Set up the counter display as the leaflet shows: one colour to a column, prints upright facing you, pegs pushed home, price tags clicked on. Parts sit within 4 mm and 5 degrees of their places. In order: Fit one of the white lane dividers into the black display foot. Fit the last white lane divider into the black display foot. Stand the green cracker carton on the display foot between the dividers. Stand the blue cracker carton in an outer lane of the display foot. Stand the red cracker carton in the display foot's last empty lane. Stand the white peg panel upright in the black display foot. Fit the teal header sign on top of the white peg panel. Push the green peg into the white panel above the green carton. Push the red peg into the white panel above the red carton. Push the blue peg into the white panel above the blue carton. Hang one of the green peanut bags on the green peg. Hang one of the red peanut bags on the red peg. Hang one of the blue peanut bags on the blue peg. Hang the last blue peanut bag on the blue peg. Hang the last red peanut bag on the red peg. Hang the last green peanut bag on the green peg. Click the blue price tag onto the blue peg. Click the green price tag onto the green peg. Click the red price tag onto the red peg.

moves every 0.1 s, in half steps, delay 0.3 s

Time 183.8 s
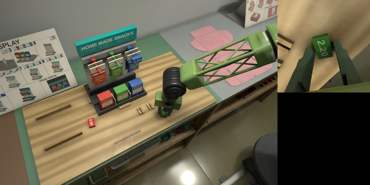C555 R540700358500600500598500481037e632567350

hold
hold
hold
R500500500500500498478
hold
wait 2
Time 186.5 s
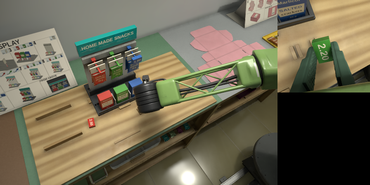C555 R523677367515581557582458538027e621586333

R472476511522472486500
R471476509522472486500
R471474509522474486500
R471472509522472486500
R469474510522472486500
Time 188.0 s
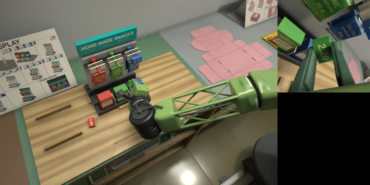C555 R499656374477534591517409538027e620589325

R470478503520472486500
R472478501518474487500
R480484500513482492500
R488488500507488495500
R494494501504494497500
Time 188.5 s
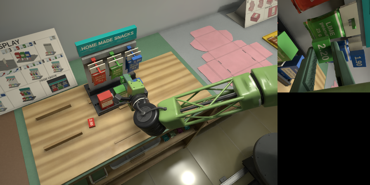C555 R490649375455520587495402520027e622586327

hold
hold
hold
R500494502504500501500
R498488502507500503500
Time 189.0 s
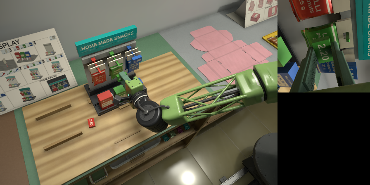C555 R488647375451518585491402516027e622585328

R497478505512500508500
R497468505518502511500
R497464507520502511500
R499464504520500511500
R499472504516500509500
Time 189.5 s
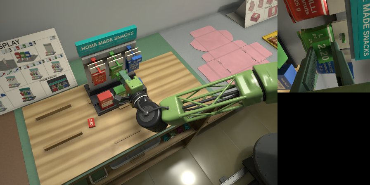C555 R488644376451510586495400509027e622586328

R498484502511500506500
R499494504
R497496507
R494500509
R492500514
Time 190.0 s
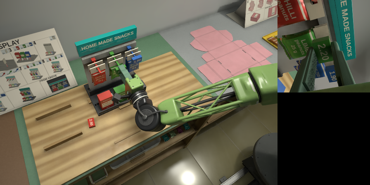C555 R487637377451494587503400495027e621587328

R491498518
R491498518
R492498514
R494496509
hold
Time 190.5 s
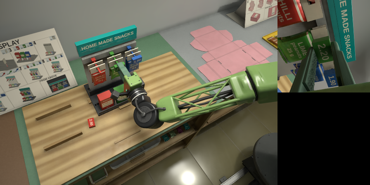C555 R485636380451494587503400495027e620589330

R498498502
hold
hold
hold
hold
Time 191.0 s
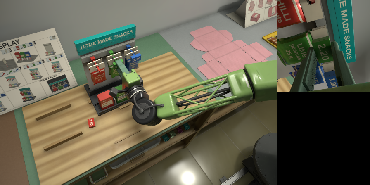C555 R484636382451494587503400495027e619590331

R500500498
R503502495
R503502493
R503500493
R503500495500502500500
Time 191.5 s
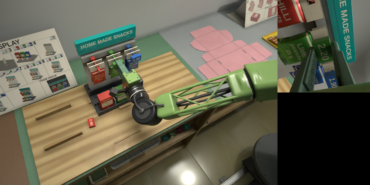C555 R484636382451494587503400495027e620589331

R502500498500502500512
R500500500500500500500
hold
hold
R502502498
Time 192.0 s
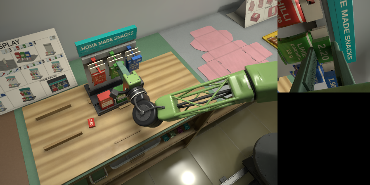C555 R485636380452494587503400495033e620589330

R513500481
R528498464
R556498463
R579502475
R573498487
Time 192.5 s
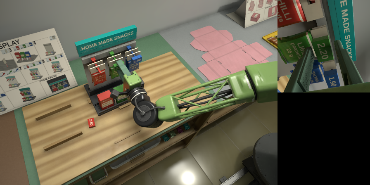C555 R487636378451494587503400495039e621586328

R552500493
R526502497
hold
hold
hold
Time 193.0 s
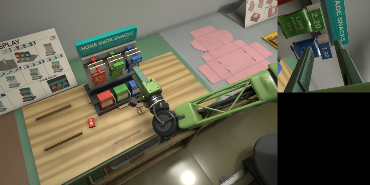C555 R504636372451494587503400495039e629573325

B501501500
B505505500
B514512500
B524520500
B532529500
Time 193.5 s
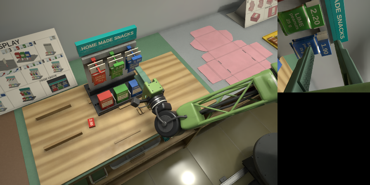C555 R503636372451494587503400495039e628573325

B539535501
B544538501
B546540500
B547541500
B545539501
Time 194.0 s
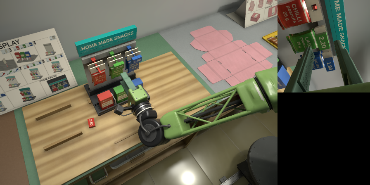C555 R484636361451494587503400495039e607573312

B540536501
R502498502 B534530500
B527523500
B517515500
B508507500
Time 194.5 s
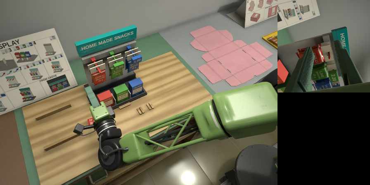C555 R456636344451494587503400495039e580573297

hold
hold
hold
hold
hold
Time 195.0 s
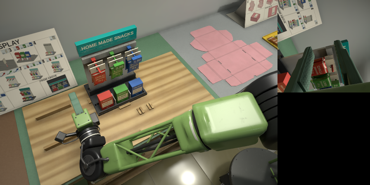C555 R449636341451494587503400495039e574573294

R503502493499498496500
R506506487496494491500
R512510475493488483500
R516514467490484477500
R521516458489482474500
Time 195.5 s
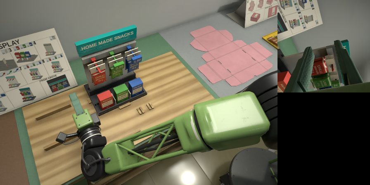C555 R450637339449497586499400496039e576571293

R520520456488482470500
R520520456488482470500
R522520455488482470500
R523522457488480470500
R519522462486480470500
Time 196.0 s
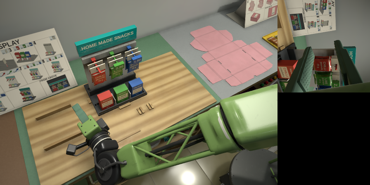C555 R455641328438519576475403503039e585559291

R514526475486482470500
R510528486488482470500
R502532502488480470500
R496534513486480470500
R494538521486482470500
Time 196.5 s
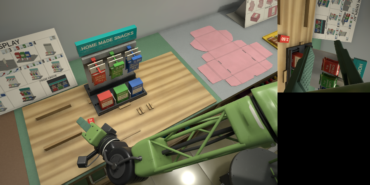C555 R460648320435545561448415506039e592550291

R491540526489482472500
R491536526489482474500
R493532526489484476500
R494528521490484477500
R494528521492484477500
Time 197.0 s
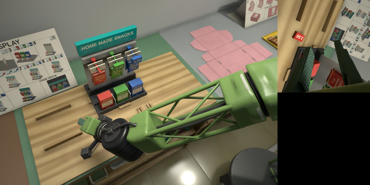C555 R458659325441567544426433503039e591551301

R494530523492486477500
R494530523492486477500
R494530523490484477500
R496532521489482476500
R495534525489482474500
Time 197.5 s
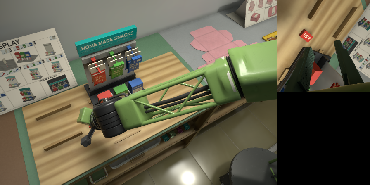C555 R456667332453583529412452496039e586556310

R495534527489480472500
R495536529488480470500
R495536529488480470500
R495536529488480470500
R498534531489482472500
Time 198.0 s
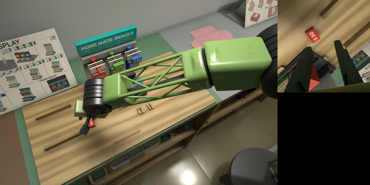C555 R455675339471595515405473485039e578568320

R497532527489484474500
R496528525489484476500
R497520519493488483500
R500512510496494491500
hold
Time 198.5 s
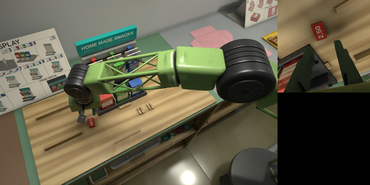C555 R453685347497600501405498469039e567590329

hold
hold
hold
hold
R503516493
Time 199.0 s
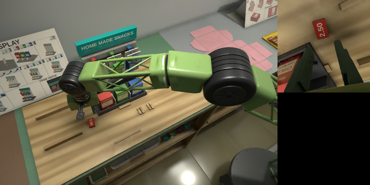C555 R453685347500600500406500467039e565594331

R504532487
R505544483
R505548485
R504544487
R502538491
R503526493
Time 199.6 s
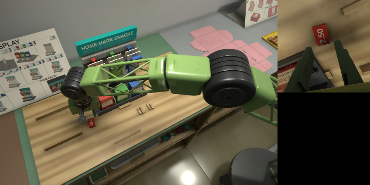C555 R455693345500600500406500467039e564596329

R501516496
R502508498
hold
R500500500
hold
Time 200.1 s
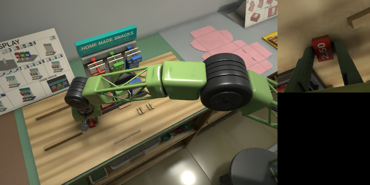C555 R455701343500600500406500467039e563597328

R500500500500500500477
hold
hold
hold
R500496500
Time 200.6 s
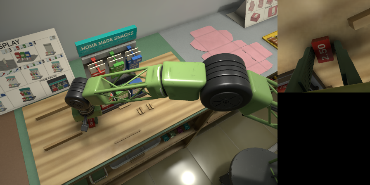C555 R455701343500600500406500467027e563597328

R500478500
R502458502504496497500
R505456507511488496500
R508466513519480492500
R511470514524476489500
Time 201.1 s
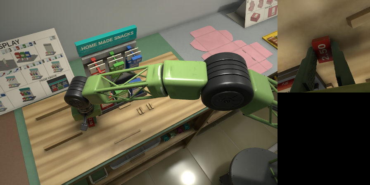C555 R455696343500600501406501466027e564596328

R511472516527476491500
R511474514527476491500
R511472514527476491500
R509472515526476489500
R511468516524476489500
